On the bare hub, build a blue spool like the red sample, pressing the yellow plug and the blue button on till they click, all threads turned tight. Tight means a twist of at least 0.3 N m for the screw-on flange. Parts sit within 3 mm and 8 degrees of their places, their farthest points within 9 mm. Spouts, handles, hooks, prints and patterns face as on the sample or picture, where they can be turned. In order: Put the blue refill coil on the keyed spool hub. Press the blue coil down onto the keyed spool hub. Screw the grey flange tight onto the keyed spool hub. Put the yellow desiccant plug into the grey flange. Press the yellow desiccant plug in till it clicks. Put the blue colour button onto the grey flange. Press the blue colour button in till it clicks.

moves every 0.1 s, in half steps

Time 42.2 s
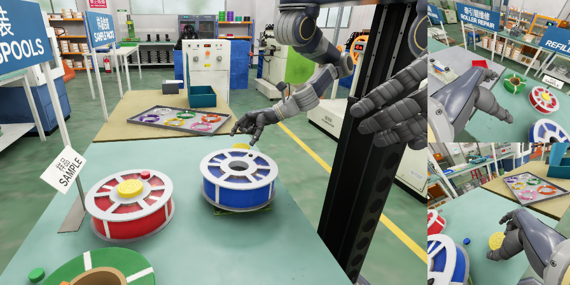C525 R524582439443569455437500578052t515501625i515592625m506544574r490540566l478539560e621533497 L543516314440569541560504580096t515512623i521394624m504394625r487393622l472396602e624552318

hold
R501502502
R501510502
R501522502
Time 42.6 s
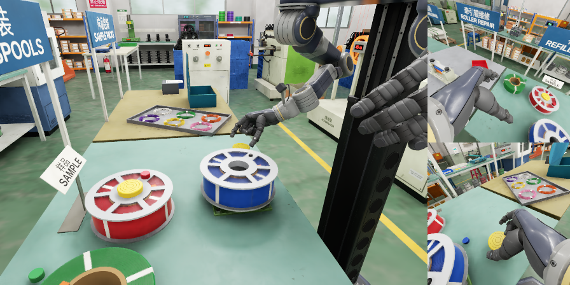C525 R524584439444569455437500578052t515501625i515592625m506544574r490540566l478539560e621534497 L543516314440569541560504580096t515512623i521394624m504394625r487393622l472396602e624552318

R500526500
R500528500
R500526502
R501522502
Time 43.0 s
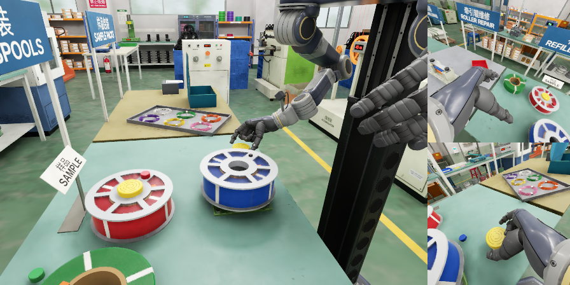C525 R524590439444569455437500578052t515501625i515592625m506544574r490540566l478539560e620536497 L543516314440569541560504580096t515512623i521394624m504394625r487393622l472396602e624552318

hold
R500502502
hold
Rt500507500i500491500
Rt500511500i500487500
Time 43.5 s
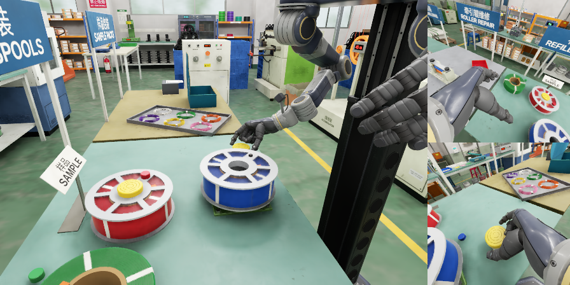C525 R524591439444569455437500578050t515502625i515591625m506544574r490540566l478539560e619536497 L543516314440569541560504580096t515512623i521394624m504394625r487393622l472396602e624552318

Rt500511500i500487500
Rt500510500i500495500
Rt500501500i500497500
Rt500509499i501489499m500500498r500500498l501500498
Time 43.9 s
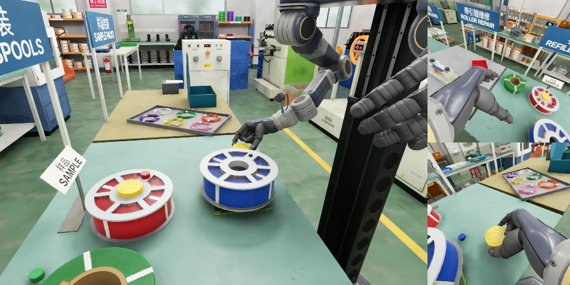C525 R524590439444569455437500578037t515511625i515582625m506544574r490540566l478539560e619536497 L543516314440569541560504580096t515512623i521394624m504394625r487393622l472396602e624552318

Rt501516498i502480497m500500497r500500497
Rt501520497i502478496m500500497r500500497l501500497
Rt502523497i502477496m500500497r500500497
Rm500500497r500500497l501500497
